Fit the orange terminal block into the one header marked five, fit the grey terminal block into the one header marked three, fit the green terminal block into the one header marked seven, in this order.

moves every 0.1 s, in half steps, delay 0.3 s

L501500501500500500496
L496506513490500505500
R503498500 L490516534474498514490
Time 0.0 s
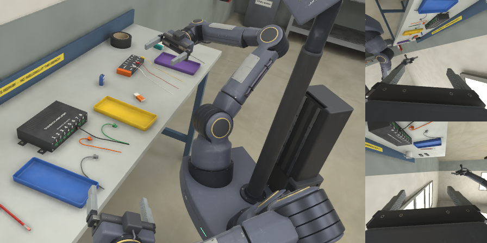C536 R500638527440516422580508440110e594609524 L488650377477508597410460482110e568609339

L484528556457498520500
L479536570446500527494
L475540575439502528500
L475540575438506527493
L474542576433508526500
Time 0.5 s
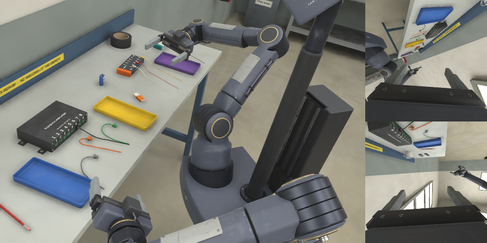C536 R500637527440516422580508440110e594609524 L485655387474528593416447492094e569605343

L472542575433510526494
L475538572433514523500
L475536572433516520493
L474536573434518519500
L474536573436520514492
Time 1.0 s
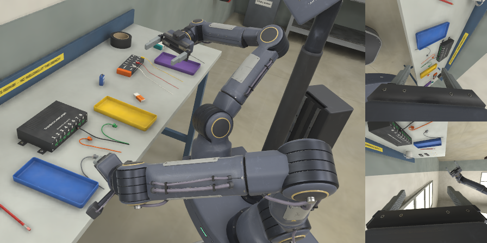C536 R500638527440516422580508440110e594609524 L478666408468569565433435537081e569597357

L472536585438524514500
L469536594447530514491
L470540602457536512500
L468542606468540509492
L468542609475542507500
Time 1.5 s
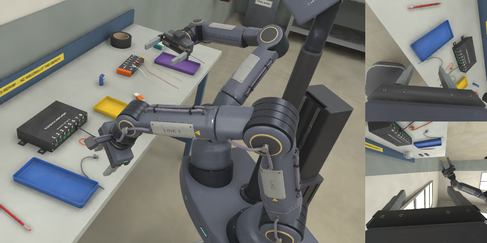C536 R500638527440516422580508440110e594609524 L470676430464590523456462581059e557594381

L468540609482542508492
L469540612485544508500
L467538608485542508493
L470538605485540508500
L473538595486538506496
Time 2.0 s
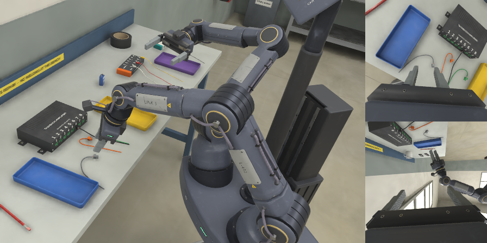C536 R500638527440516422580508440110e594609524 L460688460463592512494484599041e542604406

L477538579489532506500
L480540563492526503500
L488540540494516503500
L495540514
L501528501501502501500
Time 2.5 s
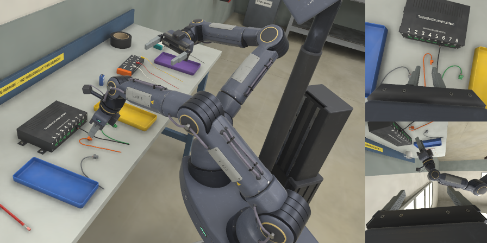C536 R500638527440516422580508440110e594609524 L452700488462592513531499595030e530627428

L501510499
L501500499
hold
hold
hold
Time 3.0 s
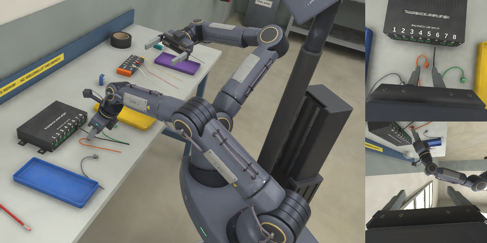C536 R500638527440516422580508440110e594609524 L452706490462591514534500594030e528631430

hold
L503498497
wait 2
L501498499500500500484
L501506499
L501514499
L500518497
L500518497
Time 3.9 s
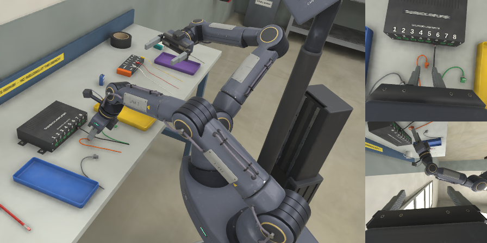C536 R500638527440516422580508440110e594609524 L452706490462591514534500594030e528630429

L501514499
L501512499
L501508499
L503506497
hold
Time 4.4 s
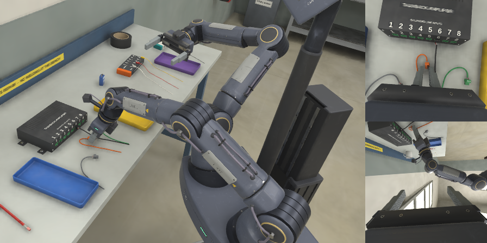C536 R500638527440516422580508440110e594609524 L451711490462591514534500594014e527632430

L501500499
hold
L501500499500500500486
hold
hold
L503498500
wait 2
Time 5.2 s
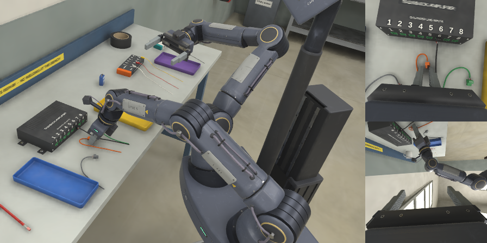C536 R500638527440516422580508440110e594609524 L451712490462591514534500594014e527633430

hold
hold
R491514492489502485492 L501472499
R478530485477506469480 L503446497503502500500
R468542479468508458500 L508430494511514499500
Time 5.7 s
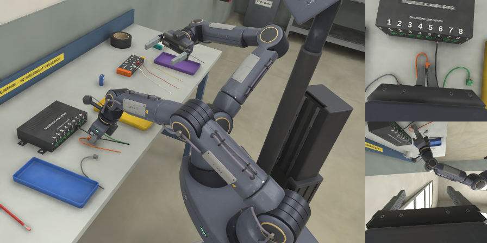C536 R500638527440516422580508440110e594609524 L452712490462591514534500594005e527633430

R465550476464510451466 L518432489518526498500
R460554472462510444500 L522440488524534500500
R460556472462512441479 L525454487527538503500
R459556474462512441500 L525462487527536506500
R461556475460512440487 L522464488524530506500
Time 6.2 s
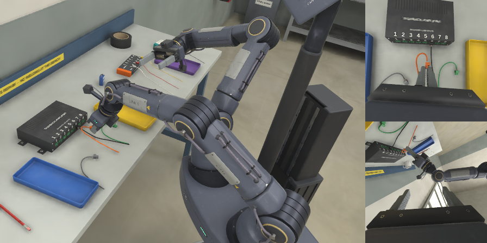C536 R493648523441516421571464439077e584604525 L454697489465590528546491588005e528624421

R461556475460512440500e439500523 L519470491522526506500
R463554475465512441488e456512530 L517474494519522506500
R460558469466512439500e459518536 L514478494517518505500
R456558465466512439492e461524540 L511482494513512504500
R450552454472510448500 L507490495506506503500
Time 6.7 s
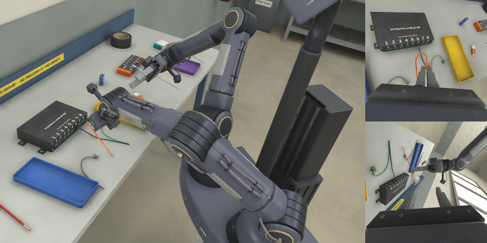C536 R481664516442519421529414458043e564600528 L459688486473578556570477567005e525619398

R449548443478510459500
R455534440489506476500
R462522441497502492500
R471512449
R480508463
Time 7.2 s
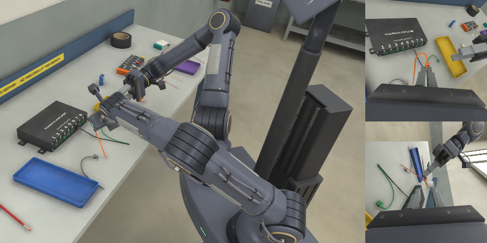C536 R467679504446524420481403484030e553607540 L461685485475573563576474560005e524621389

R491502481
hold
hold
R501498499
hold
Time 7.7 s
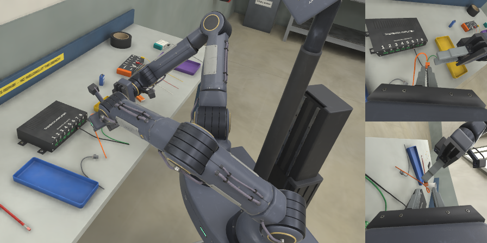C536 R461682494446525420480403484030e548612545 L461685485475573563576474560005e524621389

R501498499500500500488
R500500492499502501500
R495502485500504503500
R492502482500504503500
R491502483
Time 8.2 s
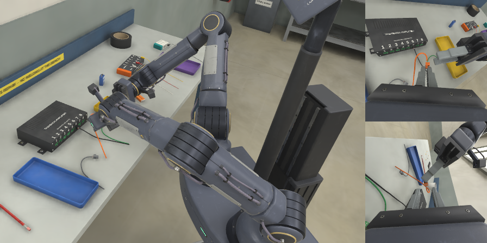C536 R460682494446525420480403484030e548612545 L461685485475573563576474560005e524621389

R494502486
R495500487
R497500489
R497500492
hold
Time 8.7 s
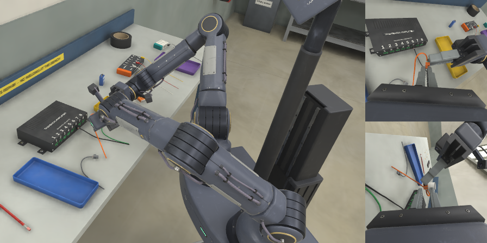C536 R458683490444524421481403485018e547615547 L461685485475573563576474560005e524621389

hold
R504498498500500500482
hold
hold
hold
hold
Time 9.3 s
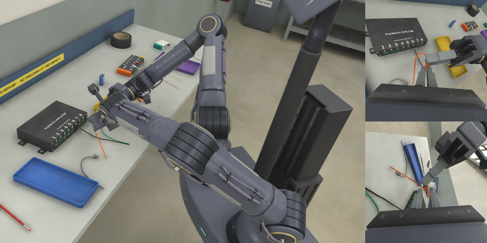C536 R457684488444524421481403485018e546616548 L461685485475573563576474560005e524621389

hold
hold
hold
R504496498
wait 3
L503498500500500500510
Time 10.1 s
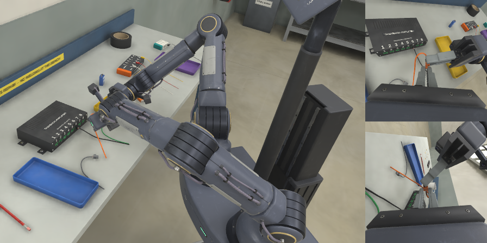C536 R457684488444524421481403484011e546616548 L461685485475573563576474560005e524621389

hold
hold
hold
L501500499
hold
hold
L503498500
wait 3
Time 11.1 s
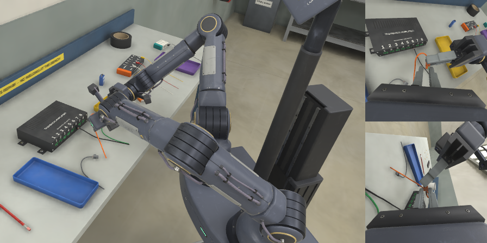C536 R457683488444524421481403485011e546616548 L461685485475573563576474560015e524621389

hold
L516486474
R503498500503500503500 L530476446499500501504
R503502497515498508500 L537474417490498502500
R501506499530496514500 L537478396480496501510
R500508500543492518500 L533484384470496503500e560450460
R497512500552488520500 L529488378465496503506e562454470
R496514502555486520500 L528490377463494502500e564456477
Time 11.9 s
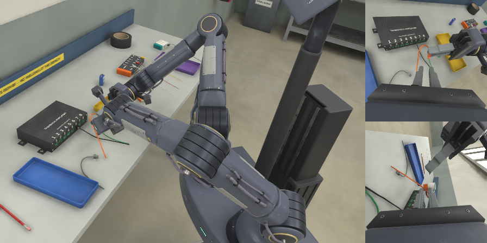C536 R457684488444526422483403480011e546615547 L466681474474575561576476561015e530614381

R497512503558482520500 L528488374462492503504e566458481
R499512501559478518500 L525488383465492503500
R499512501557478517500 L523490397470494503504
R497512503557474517500 L521492408473496503500
R499512504556472513500 L518492424476496503500
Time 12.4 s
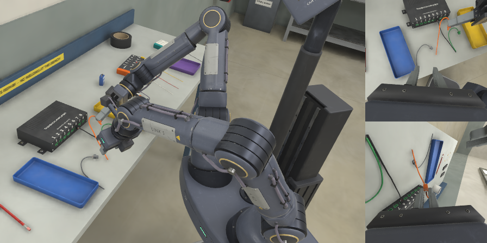C536 R456687489446551433506423436011e545604535 L473678441469589534572499569035e548601372

R499510504556470510500 L514492440480496501500
R500510503556468510500 L512494454486498501500
R500510503554466506500 L507496474
R502508504552464502500 L505498491
R500508506551464500500
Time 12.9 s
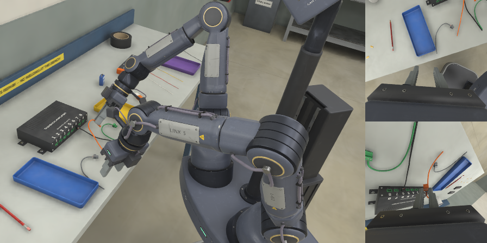C536 R455691490452575455534469411011e541594518 L478676418466593511569517570039e559596369

R500508506551464500500 L503498500499500501500
R500508506549462496500
R499506507549458493500
R496506507546454494500
R497508506542450495500
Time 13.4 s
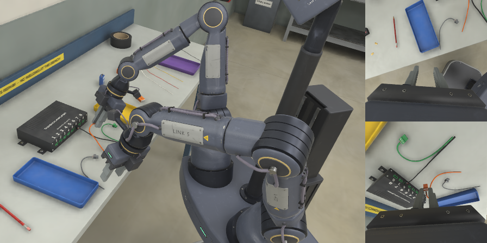C536 R454694491460590481564512424011e538594517 L479675415465593508569520570039e561595369

R499508501534446496500 L503500500
R496506499525442496500
R494506497522440496500
R497508497522440496500
R497508497522440496500e479516514
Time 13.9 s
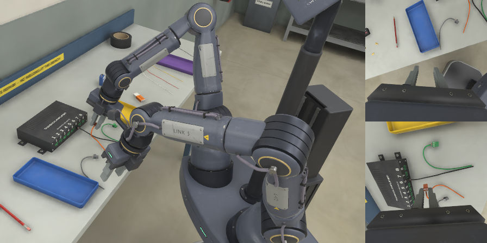C536 R453697492468595503590531469011e529600523 L479675415465593508569520570039e561595369

R497508497524442495500e479516511
R497506497522440493500e478520512
R496506496522440493500
R496506496521442495500
R496508496522440493500
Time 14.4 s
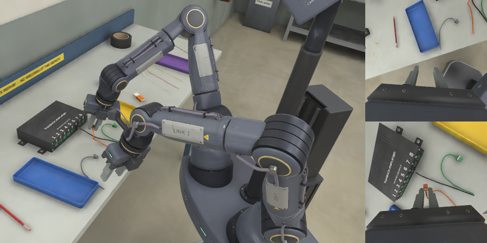C536 R451699491470595506592527529011e524605528 L479676415465593508569520570039e561595369

R496508499522440493500
R494508500520444493500
R487516502515454495500
R476526505513464495500
R469530510508480497500
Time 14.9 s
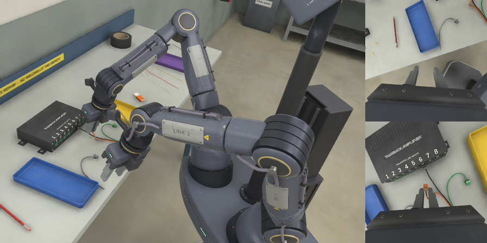C536 R449702491472596510561510579011e518610532 L479676415465593508569520570039e561595369

R469526513503494500500
R474514511e479532514
R481504509e485528516
R490500505
hold
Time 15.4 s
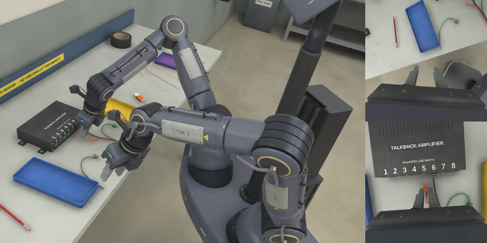C536 R442709493473596511537500593011e509619535 L479676415465593508569520570039e561595369

R501496499
hold
hold
hold
L503498500
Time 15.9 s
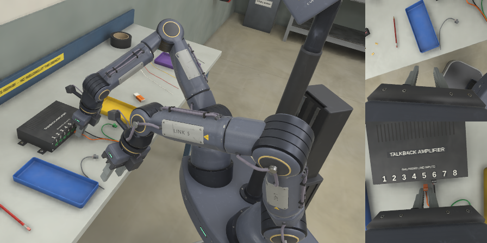C536 R439709494473596511537500593011e508623537 L479676415465593508569520570039e561595369

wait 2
R499498499
R494496500499500499500
R494496503
R496498502499500499500
R497498500
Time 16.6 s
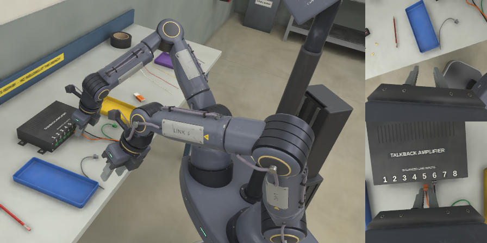C536 R438709494473596511537500593011e507623537 L479675415465593508569520570039e561595369

R497498500
R499498501
R499498501
R497498500
R496498502
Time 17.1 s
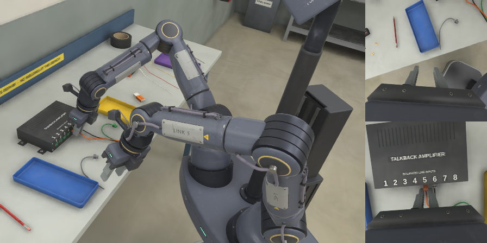C536 R437709495474596510537500593011e507624538 L479675415465593508569520570039e561595369

hold
R497498500
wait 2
R494498503
R492498503502500504500
R489500503503500506500
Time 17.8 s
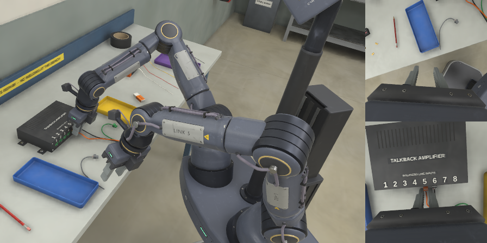C536 R436709495475596510537500593011e506625538 L479675415465593508569520570039e561595369

R487500505503500506500
R486500506
R486500506 L501500501
R486500506
hold
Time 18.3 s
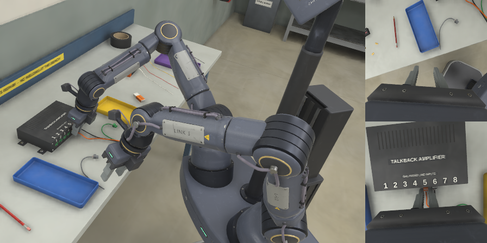C536 R436709496474596511537499593011e506625537 L479675415465593508569520570039e561595369

R487500505
hold
R494498503500500503500
R500498500
R504498498499500501500
R507496498499500499500
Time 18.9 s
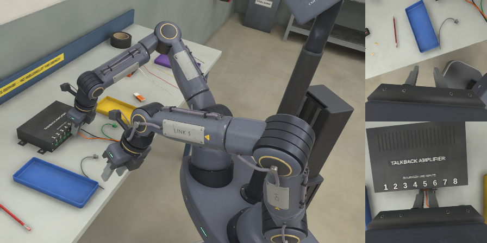C536 R435709496474596511537499593011e505625537 L479675415465593508569520570039e561595369

hold
hold
R507498498500500500510
R507498498500500500504
hold
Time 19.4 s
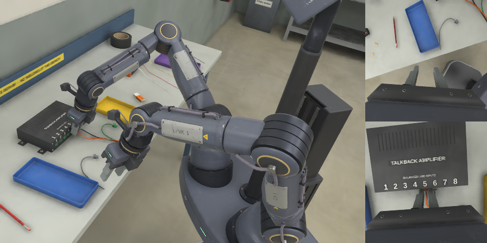C536 R435709496474596510537500593011e506625538 L478676415465593508569520570039e561595369

R507498501 L501498499
hold
L503498500
hold
hold
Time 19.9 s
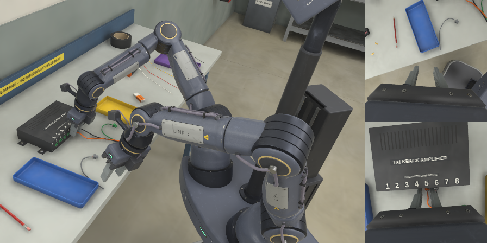C536 R435709495473596510536501593019e506625538 L479676415465593508569520570039e561595369

hold
R506466500501502499506
R508436497501496499510
R512438492507472498500 L504498498
R515462484513448498511
R515480481515434498500
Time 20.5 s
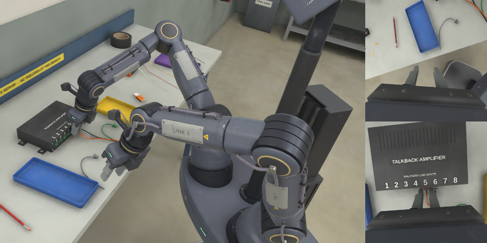C536 R435707495474596510537500593014e507624537 L479676415465593508569520570039e561595369

R515490481515432498500
R512494481517430499500
R512494481518428498500
R513494480518430498500
R515494481518430501503
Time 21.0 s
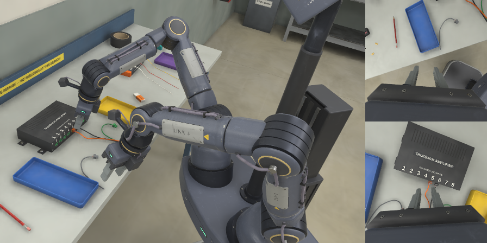C536 R439697492472596507491490599026e511620538 L479676415465593508569520570039e561595369

R513494482517430502500
R512496481518430501500
R512496481520432502500
R513494480520430502500
R516496482520430499500
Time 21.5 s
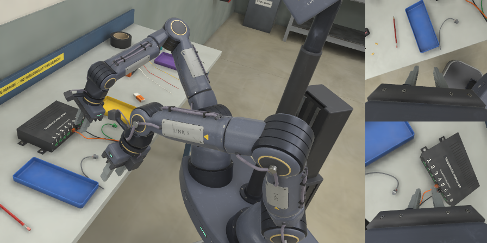C536 R442696487468595503431475568029e512623541 L479676415465593508569520570039e561595369

R516498482521432495500
R516500482522432490500
R516500482519432488500
R516502482518432484500
R519502482516430482500
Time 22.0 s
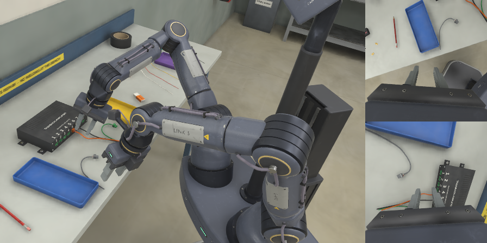C536 R445696482468595500405469506029e511625542 L479675415465593508569520570039e561595369

R518502484515432484500
R518502484512432484500
R519502482510430483500
R519502482508430483500
R518502484505430483500
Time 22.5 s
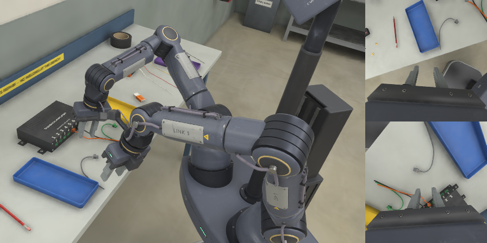C536 R449696477483599500419486442029e504631541 L479676415465593508569520570039e561595369

R518502484503430484500
R515502484501436484500
R515504487499442486500
R514512488498450487500
R512520489498460490500
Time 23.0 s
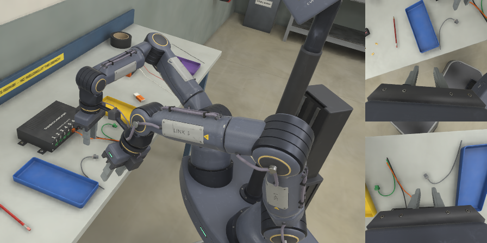C536 R453698473499600500472500404029e496638538 L479676415465593508569520570039e561595369

R507530493500478494500
R506534497500492497500
R503522500
hold
hold
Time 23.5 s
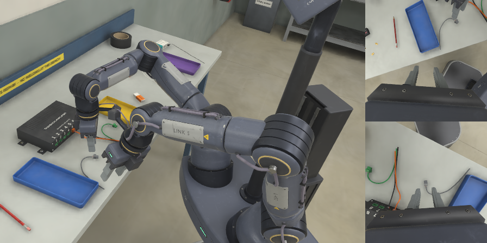C536 R456702470510599501514500401029e491645536 L479675415465593508569520570039e561595369

hold
R501506499499500501488e497512500
R501516499e496516502
R500520500501500501500e494516500
R501516501e496510499
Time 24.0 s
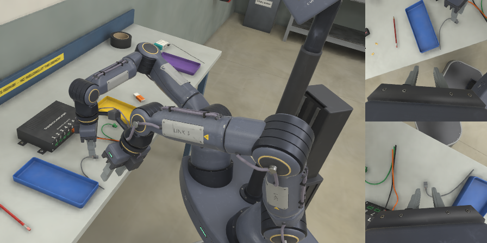C536 R456706470510599501514499401029e490647536 L479676415465593508569520570039e561595369

R504514498
R501512499
R501510499
R503506500
R503502500
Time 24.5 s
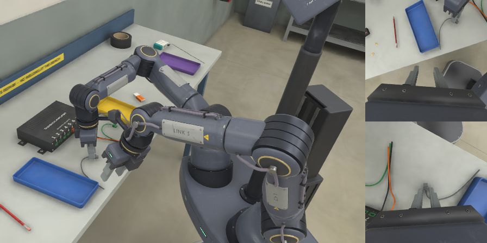C536 R456711470510599501514500401017e490650536 L479676415465593508569520570039e561595369

hold
hold
R501498499500500500483
hold
hold
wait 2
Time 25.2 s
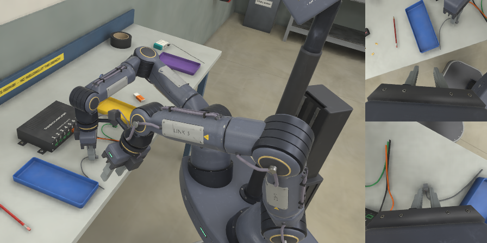C536 R455712470510599501514500401017e489651537 L479675415465593508569520570039e561595369

hold
R503468500
R501444501500508503500
R499450501502530507500
R494472503502550513500
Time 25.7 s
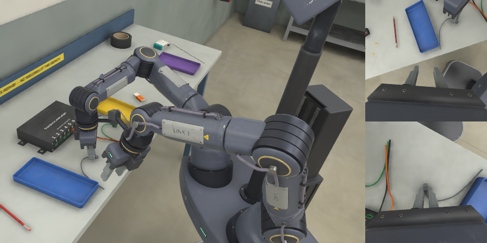C536 R455712470510599501514500401011e489651536 L479676415465593508569520570039e561595369

R492486503502560515500
R492494506499564516500
R492498506497564516500
R492498506497566516500
R493498505494564516500
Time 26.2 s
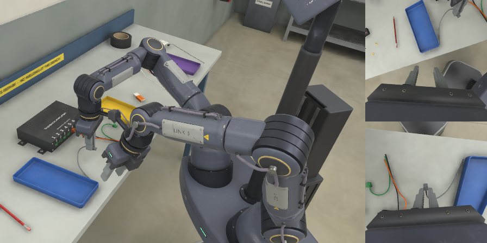C536 R454702471500600500475501403011e493642537 L479675415465593508569520570039e561595369

R492496506491564516500
R493496505489564515500
R493496505488564513500e516486506
R490496505487564515500
R492498506484562515500
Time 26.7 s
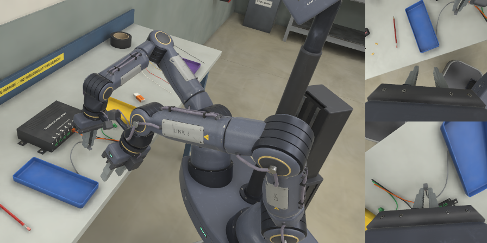C536 R451702473485599499424488436011e500635540 L479675415465593508569520570039e561595369

R493496505482562514500
R493496505482562511500
R495496506480564507500
R495496506480564501500
R497498506481564497500
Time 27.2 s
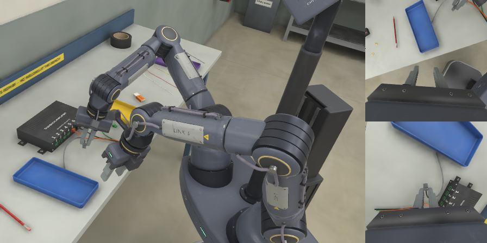C536 R448702474471596498405471492011e505630541 L479676415465593508569520570039e561595369

R497498506483564492500
R497498506484564491500
R497498506484564491500
R499498507485564492500
R499496507488566492500
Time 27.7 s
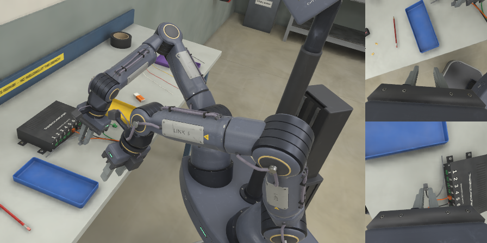C536 R446702476472596499418477553011e506627540 L479676415465593508569520570039e561595369

R499498507488566492500
R497498506488566492500
R497498506490566493500
R497496506493566493500
R497498506493562493500
